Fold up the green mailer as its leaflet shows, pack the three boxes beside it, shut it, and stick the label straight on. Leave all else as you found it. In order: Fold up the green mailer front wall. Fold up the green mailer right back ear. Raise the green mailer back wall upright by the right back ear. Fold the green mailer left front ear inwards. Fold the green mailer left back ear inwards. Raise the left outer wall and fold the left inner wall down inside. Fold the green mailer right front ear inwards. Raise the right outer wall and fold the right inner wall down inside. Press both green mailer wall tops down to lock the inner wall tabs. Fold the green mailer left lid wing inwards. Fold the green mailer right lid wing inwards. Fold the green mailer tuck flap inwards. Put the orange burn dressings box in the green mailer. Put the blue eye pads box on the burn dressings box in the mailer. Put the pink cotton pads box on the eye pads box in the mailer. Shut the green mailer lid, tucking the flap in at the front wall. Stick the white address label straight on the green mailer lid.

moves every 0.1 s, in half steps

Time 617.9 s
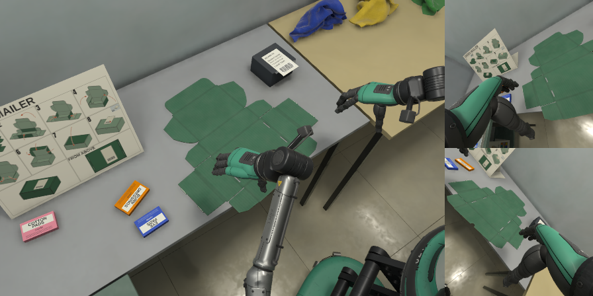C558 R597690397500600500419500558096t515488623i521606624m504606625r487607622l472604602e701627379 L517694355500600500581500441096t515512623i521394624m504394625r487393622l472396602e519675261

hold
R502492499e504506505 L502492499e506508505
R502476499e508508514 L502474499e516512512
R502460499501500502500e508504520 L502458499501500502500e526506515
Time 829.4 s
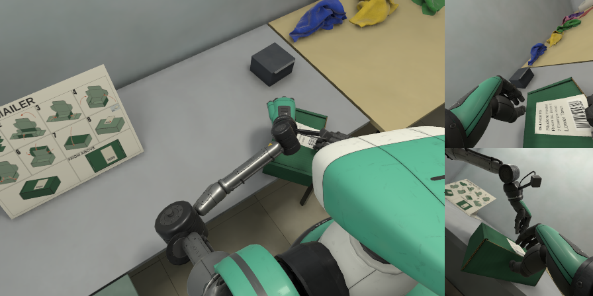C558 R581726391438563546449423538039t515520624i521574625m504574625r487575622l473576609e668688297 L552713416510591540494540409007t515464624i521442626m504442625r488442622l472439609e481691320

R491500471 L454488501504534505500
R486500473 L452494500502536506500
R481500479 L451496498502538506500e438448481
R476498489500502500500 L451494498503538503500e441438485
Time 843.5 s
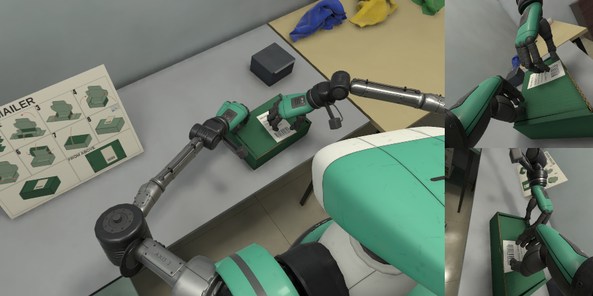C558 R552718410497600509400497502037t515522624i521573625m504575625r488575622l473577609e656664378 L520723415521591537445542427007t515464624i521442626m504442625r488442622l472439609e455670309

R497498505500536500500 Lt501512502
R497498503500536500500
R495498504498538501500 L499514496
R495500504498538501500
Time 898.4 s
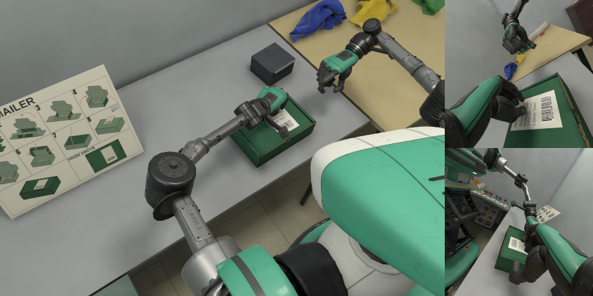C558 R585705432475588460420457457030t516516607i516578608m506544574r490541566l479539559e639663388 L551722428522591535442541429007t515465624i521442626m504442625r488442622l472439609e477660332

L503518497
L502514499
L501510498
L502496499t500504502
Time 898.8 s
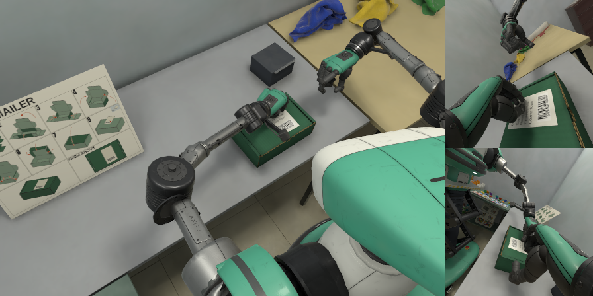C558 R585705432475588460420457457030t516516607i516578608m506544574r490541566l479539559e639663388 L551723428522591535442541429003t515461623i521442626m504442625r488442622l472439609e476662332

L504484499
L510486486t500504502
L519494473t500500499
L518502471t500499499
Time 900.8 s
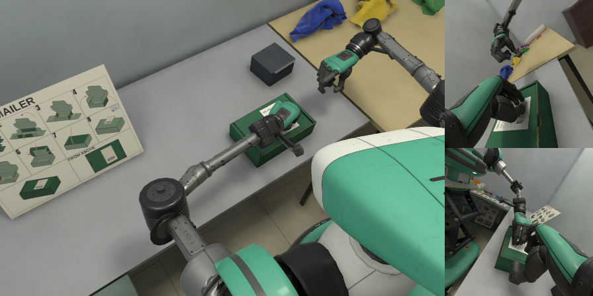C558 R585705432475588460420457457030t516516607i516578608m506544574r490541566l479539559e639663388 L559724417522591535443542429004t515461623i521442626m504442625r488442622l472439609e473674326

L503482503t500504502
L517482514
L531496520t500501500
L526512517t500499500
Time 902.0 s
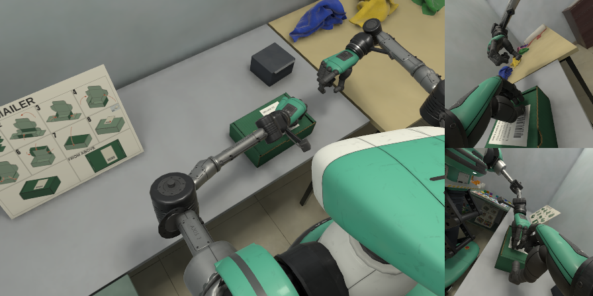C558 R585705432475588459420457457030t516516607i516578608m506544574r490541566l479539559e639663388 L564723420523591535443541429006t515462623i521441626m504441625r488440622l472438609e478674329

L485464486t500522500i500488500m500488500r500488500
L468466470t500506500r500492500l500493500
L449472455t500497500
L434478443e432480448
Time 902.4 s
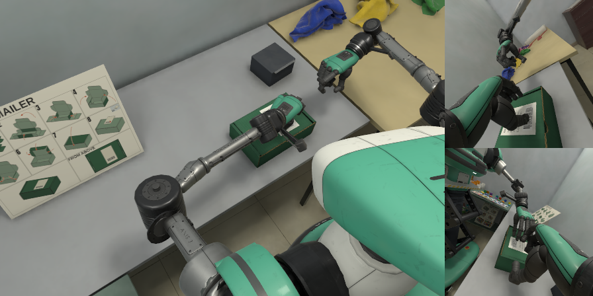C558 R585705432474588459420457457030t516516607i516578608m506544574r490541566l479539559e639663388 L558716414522591535443541429040t515482624i521427626m504427625r487427622l472425609e470671324

L428482436e429476438
L428482434e431474433
L430482434e437472429
L430482434e444466425
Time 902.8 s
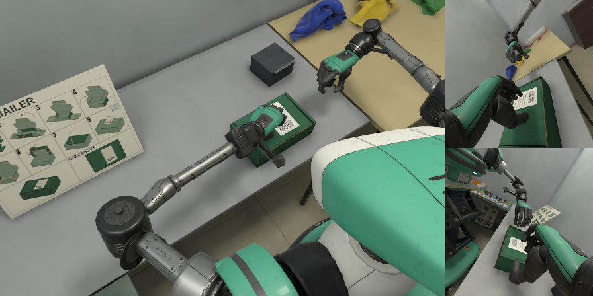C558 R585705432475588459420457457030t516516607i516578608m506544574r490541566l479539559e639663388 L542712401522591536443542429037t515479624i521427626m504427625r487427622l472425609e454666310

L428482434
L428482434
L430484434
L433484439
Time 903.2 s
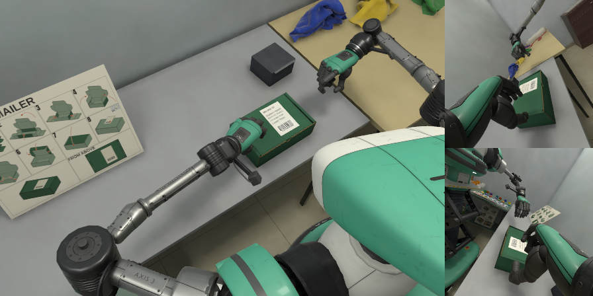C558 R585705432475588459420457457030t516516607i516578608m506544574r490541566l479539559e639663388 L528708389522591536443542429037t515479624i521427626m504427625r487427622l472425609e444658292

L459490462
L486496488
hold
L501500502
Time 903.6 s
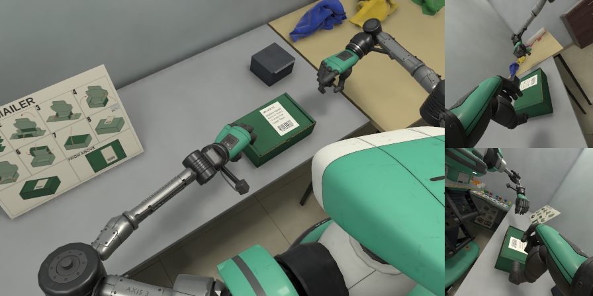C558 R585705432475588459420457457030t516516607i516578608m506544574r490541566l479539559e639663388 L520707382522591535442541429037t515479624i521427626m504427625r487427622l472425609e442654285

hold
hold
hold
hold
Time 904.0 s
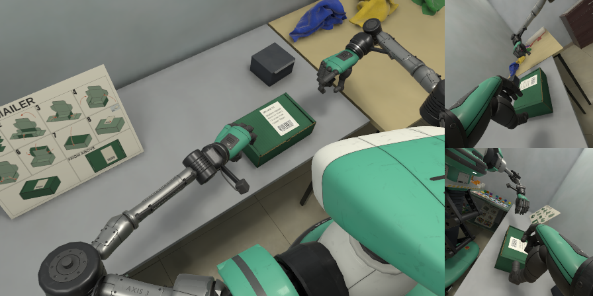C558 R585705432475588459420457457030t516516607i516578608m506544574r490541566l479539559e639663388 L520707382522591535442541429037t515479624i521427626m504427625r487427622l472425609e442654285

hold
hold
hold
hold
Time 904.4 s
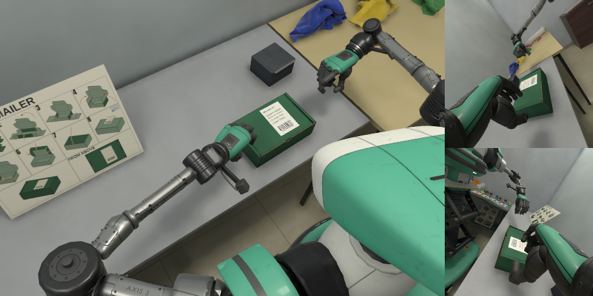C558 R585705432475588459420457457030t516516607i516578608m506544574r490541566l479539559e639663388 L520707382522591535442541429037t515479624i521427626m504427625r487427622l472425609e442654285

hold
hold
hold
hold
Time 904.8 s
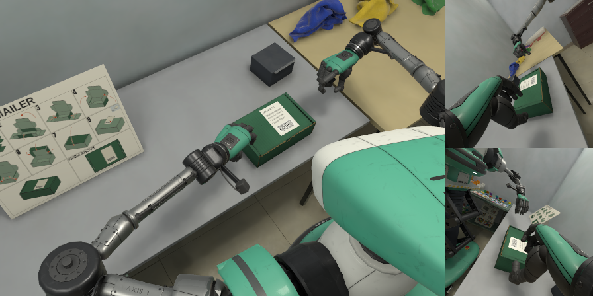C558 R585705432475588459420457457030t516516607i516578608m506544574r490541566l479539559e639663388 L520707382522591535442541429037t515479624i521427626m504427625r487427622l472425609e442654285

done
